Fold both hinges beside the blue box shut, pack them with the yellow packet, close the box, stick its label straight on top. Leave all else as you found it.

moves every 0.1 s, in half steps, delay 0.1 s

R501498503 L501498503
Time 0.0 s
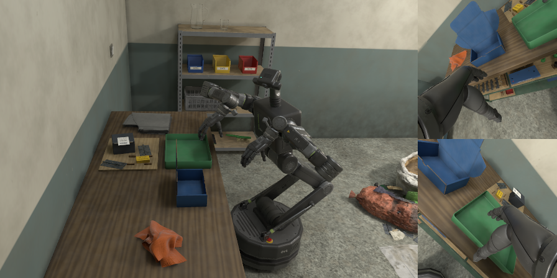C527 R512709660500600500406500466096t515488623i521606624m504606625r487607622l472604602e508671743 L562709599500600500594500534096t515512623i521394624m504394625r487393622l472396602e645701576

Lm500502500
Li498500500m500519499r500511501l500502501
L501496503i496500500m500544485r500542494l502524507
Li495500500m501556462r502564467l506554496
Lm502542456r503552448l507562468
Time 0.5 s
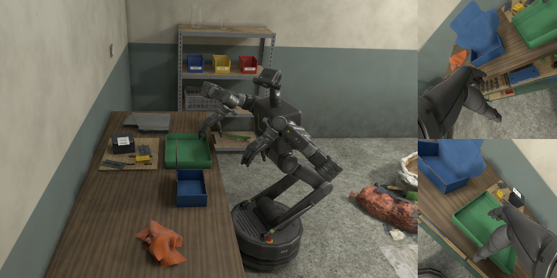C527 R512710660500600500406500466096t515488623i521606624m504606625r487607622l472604602e508671743 L562709599500600500594500534087t515512623i518395624m504426618r487421620l473410608e645701576

Li498500500m502519468r502524454l504539454
Lr501504475l502512462
Lm501502493
Lm500500495r500500498
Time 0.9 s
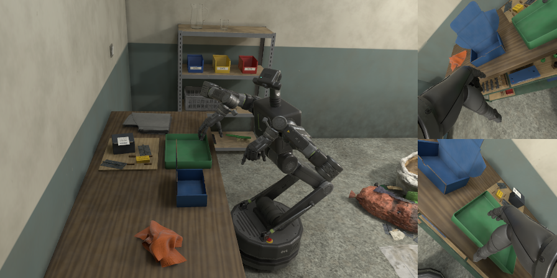C527 R512710660500600500406500466096t515488623i521606624m504606625r487607622l472604602e508671743 L562709599500600500594500534072t515512623i516395624m506456579r490460569l478461563e645701576

Lr500500498l500500498 B501500497
B502499491
B504498481
B507498471
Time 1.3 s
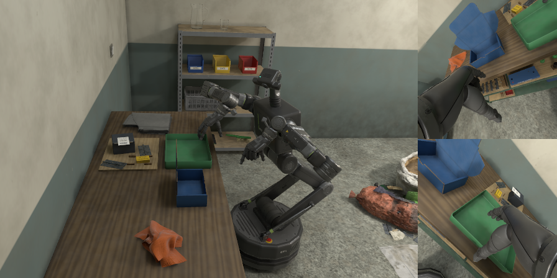C527 R511709662500600500405500468096t515488623i521606624m504606625r487607622l472604602e508671744 L560709600500600500595500532072t515512623i516395624m506456574r490460566l478461560e643701575

B509497462
B511496454
B513495446
B515495439
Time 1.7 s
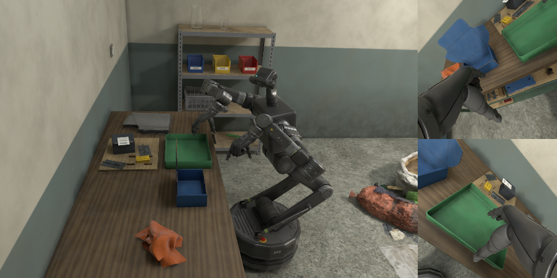C527 R501709675500600500402500480096t515488623i521606624m504606625r487607622l472604602e509671756 L542709608500600500598500520072t515512623i516395624m506456574r490460566l478461560e624701573

B516494434
B517494429
B518493424
B519493421
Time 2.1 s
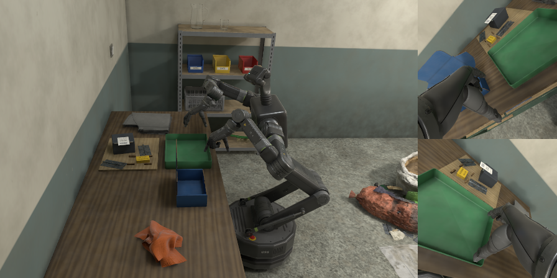C527 R488709701500600500400500500096t515488623i521606624m504606625r487607622l472604602e512671777 L515709626500600500600500500072t515512623i516395624m506456574r490460566l478461560e589701575

B519492420
B519492418
B519492419
B518493421
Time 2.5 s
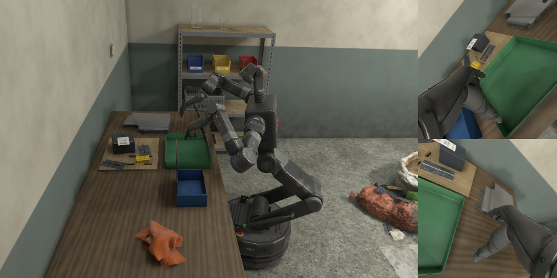C527 R480710733500600500403500524096t515488623i521606624m504606625r487607622l472604602e522671801 L488709655501600500597500476072t515512623i516395624m506456574r490460566l478461560e548701587

B518493423
B517494427
B516494433
B515494438
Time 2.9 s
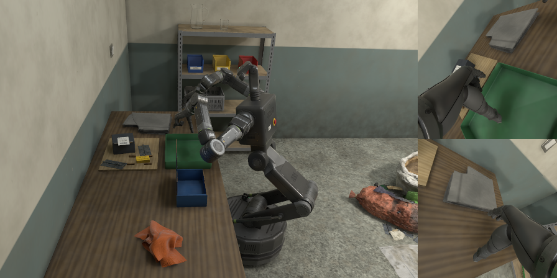C527 R481710767500600500412500548096t515488623i521606624m504606625r487607622l472604602e540671825 L469709689500600500588500452072t515512623i516395624m506456574r490460566l478461560e506701612

B513495445
B511496453
B509497462
B507498470
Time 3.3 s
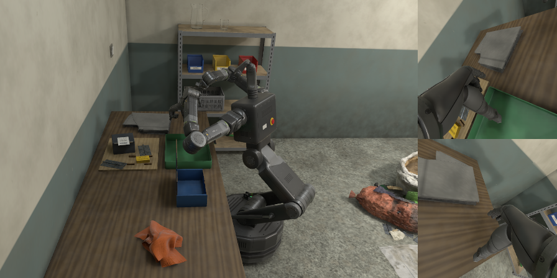C527 R485709787500600500420500560096t515488623i521606624m504606625r487607622l472604602e552671835 L462709712500600500580500440072t515512623i516395624m506456574r490460566l478461560e487701630

B505499479
B503499489
hold
hold
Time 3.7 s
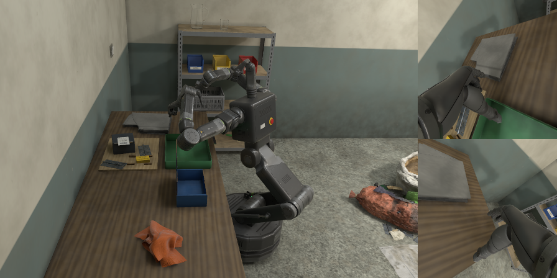C527 R487710792500600500423500563096t515488623i521606624m504606625r487607622l472604602e556671838 L460709718500600500577500437072t515512623i516395624m506456574r490460566l478461560e482701635

hold
hold
hold
L486488522500486500500t500497501i500502501
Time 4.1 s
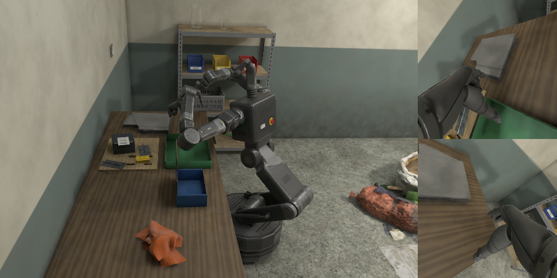C527 R487709792500600500422500563096t515488623i521606624m504606625r487607622l472604602e556671838 L461709718500600500578500437072t515512623i516395624m506456574r490460566l478461560e483701635

L468478542500474500500t500492501i500508501e529336493
L457478540500466500500t500489501i500511501e524340515
L451490526500460500500t500488501i500512501
L445500500502458501500t500490497i499513492
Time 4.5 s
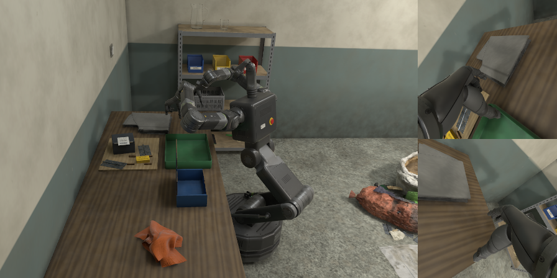C527 R487709792500600500422500563096t515488623i521606624m504606625r487607622l472604602e556671838 L454706724501600499588499453058t515503624i516404625m506456574r490460566l478461560e487676635

L447510475502460501500t500489491i500513486
L449516456500462500500t500488484i500512483
L450520445500464500500t500490485i500503492
L452524437499464502500t500496491i501503495
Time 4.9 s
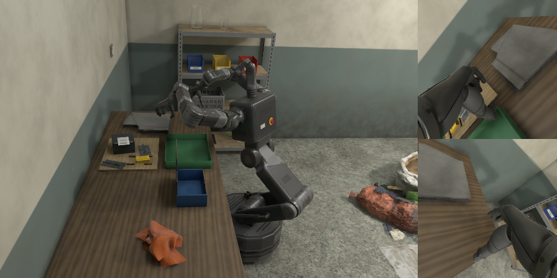C527 R487710792500600500422500563096t515488623i521606624m504606625r487607622l472604602e556671838 L440710717502600500599499483032t516486611i516422609m506456574r490460566l478461560e487672637

L454528431499466502500t499498499i500501500
L459530429498470499500t500492499i501509497m500500498r500499498l501500498
L466528433498476499500t500499500i500501500m500501500r500499500l501500500
L472524439497480501500t501491497i501507497m500500498r500499499l500500498e468672517
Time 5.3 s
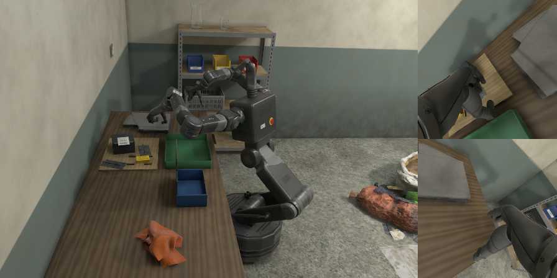C527 R487709792500600500422500563096t515488623i521606624m504606625r487607622l472604602e556671838 L431716702502600501600498505024t515481608i516427608m506456573r490460565l479461559e485691634

L474528435499480502500t501502498i500497500m500500501r500500501l500500501e480666528
L472540414498478499500e512628511
L472542398497478501500t500504500e536586493
L471544391497478501500e541568488
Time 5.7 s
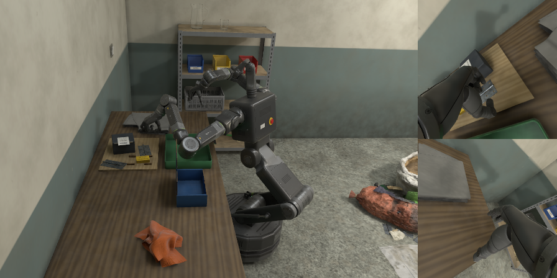C527 R487709792500600500422500563096t515488623i521606624m504606625r487607622l472604602e556671838 L424724686502600501598498520026t516482606i516424607m506456574r490460566l479461560e485719637

L478536412497482501500
L489516457
L499500490497498501500
hold
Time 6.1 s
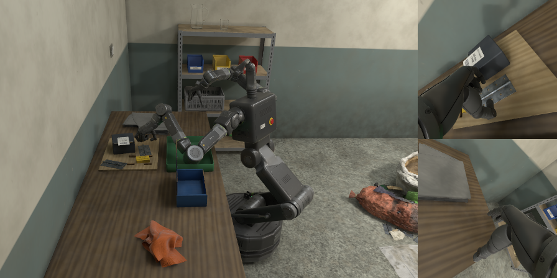C527 R487709792500600500422500563096t515488623i521606624m504606625r487607622l472604602e556671838 L421729675502600501596498528027t516482607i516424608m506456574r490460566l479461560e489726636

hold
hold
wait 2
L504494502
L506494501
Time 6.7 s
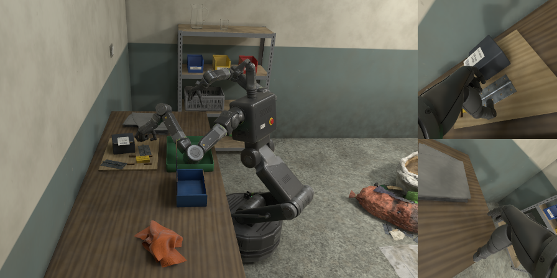C527 R487710792500600500422500563096t515488623i521606624m504606625r487607622l472604602e556671838 L421729675502600500596498528027t516482607i516424608m506456574r490460566l479461560e489725635

hold
hold
L502496501
hold
L501482503e496480495
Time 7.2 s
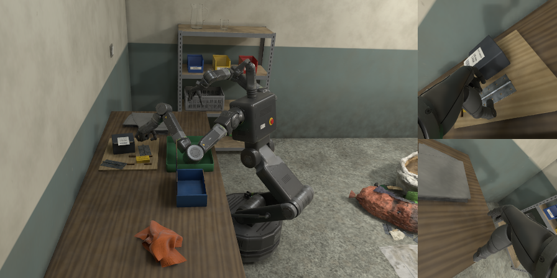C527 R487710792500600500422500563096t515488623i521606624m504606625r487607622l472604602e556671838 L421729675502600500596498528027t516482607i516424608m506456574r490460566l479461560e489725635

L502458505e490450490
L499440511e485434490
L497438519
L495442525
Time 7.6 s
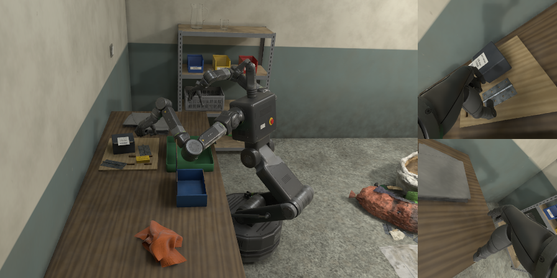C527 R487709792500600500422500563096t515488623i521606624m504606625r487607622l472604602e556671838 L420719677502600500596499528027t516482607i516424608m506456574r490460566l479461560e486713634

L492444530
L493456526
L498478512
L503492504
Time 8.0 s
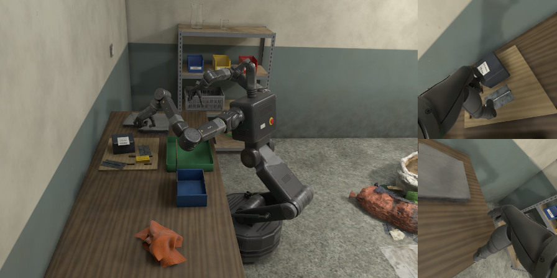C527 R487710792500600500422500563096t515488623i521606624m504606625r487607622l472604602e556671838 L419711682502600500596498528027t516482607i516424608m506456574r490460566l479461560e484701634

hold
hold
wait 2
L502496501
L503496504
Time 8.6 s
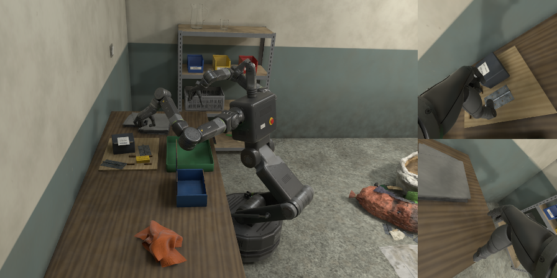C527 R487709792500600500422500563096t515488623i521606624m504606625r487607622l472604602e556671838 L419710682502600500596498528027t516482607i516424608m506456574r490460566l479461560e484700634

L502496505499502502500
L502496505
L503494506499502502500
L502492508499502502500e498496504
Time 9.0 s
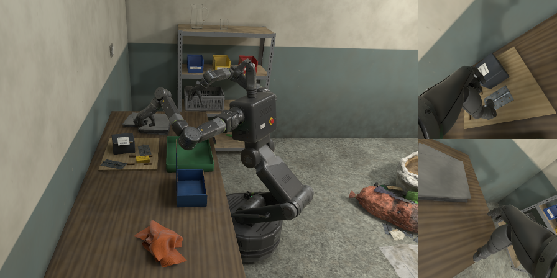C527 R487710792500600500422500563096t515488623i521606624m504606625r487607622l472604602e556671838 L418710683501600500596499527027t516482607i516424608m506456574r490460566l479461560e484699634

L502492508497502501500
L501494507497502501500
L502492505499502502500
L503492504499502502500
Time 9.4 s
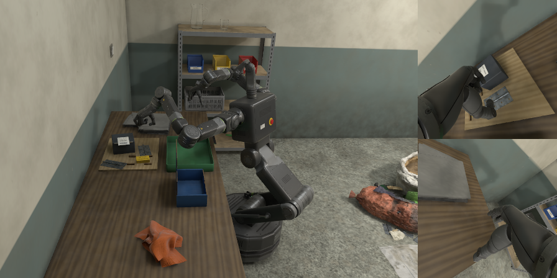C527 R487709792500600500422500563096t515488623i521606624m504606625r487607622l472604602e556671838 L418709684500600498597500526027t516482607i516424608m506456574r490460566l479461560e483697634

L503490504498502504500
L504492502496502503500
L504494500
L504494497497500501500e503496499
